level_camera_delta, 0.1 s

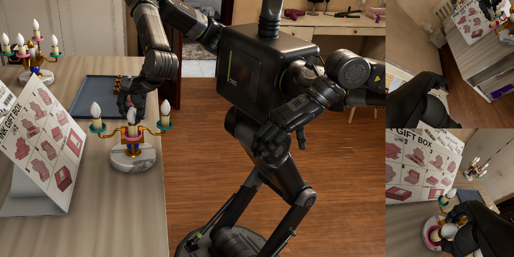R -151 550 948, 0 100 4, -75 -3 66, 32, tips 15 23 124, 24 70 125, 6 71 125, -10 43 56, -22 42 51. L 224 469 698, -1 100 0, 97 1 22, 96, tips 15 12 123, 21 -106 124, 4 -106 125, -13 -107 122, -28 -104 102. Base. Camera 1652, 3 52 85, 100 -5 0

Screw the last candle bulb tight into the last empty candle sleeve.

R500499501500441498501t500499500i500501500m500501500r500497503l500500503 L500500500500500500500 B500500500
